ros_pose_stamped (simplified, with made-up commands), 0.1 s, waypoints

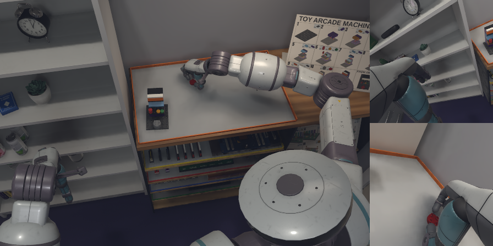R 893 -166 10, 7 1 -100, 97 23 7, 17, tips 24 32 133, 26 85 135, 8 54 93. L 561 473 274, 0 0 -100, -100 0 0, 119, tips 21 14 152, 30 -130 154, 6 -130 154. Camera 28 340 1183, 49 -26 -83, -47 -88 0
right_pose: {position: {x: 0.8935, y: -0.1662, z: 0.0096}, orientation: {x: 0.619, y: 0.784, z: 0.026, w: 0.022}}
right_gripper: {position: 0.0172}
right_thumb: {thumb_x: 0.0243, thumb_y: 0.0320, thumb_z: 0.1332}
right_index: {index_x: 0.0256, index_y: 0.0849, index_z: 0.1348}
right_middle: {middle_x: 0.0083, middle_y: 0.0543, middle_z: 0.0927}
left_pose: {position: {x: 0.5613, y: 0.4726, z: 0.2744}, orientation: {x: 0.707, y: -0.707, z: 0.000, w: 0.000}}
left_gripper: {position: 0.1190}
left_thumb: {thumb_x: 0.0214, thumb_y: 0.0135, thumb_z: 0.1519}
left_index: {index_x: 0.0299, index_y: -0.1296, index_z: 0.1536}
left_middle: {middle_x: 0.0057, middle_y: -0.1301, middle_z: 0.1545}

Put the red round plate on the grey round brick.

right_pose: {position: {x: 0.8935, y: -0.1659, z: 0.0067}, orientation: {x: 0.617, y: 0.786, z: 0.026, w: 0.020}}
right_gripper: {position: 0.0168}
right_index: {index_x: 0.0256, index_y: 0.0850, index_z: 0.1348}
right_middle: {middle_x: 0.0083, middle_y: 0.0543, middle_z: 0.0921}
left_pose: {position: {x: 0.5608, y: 0.4732, z: 0.2744}, orientation: {x: 0.707, y: -0.707, z: 0.000, w: 0.000}}
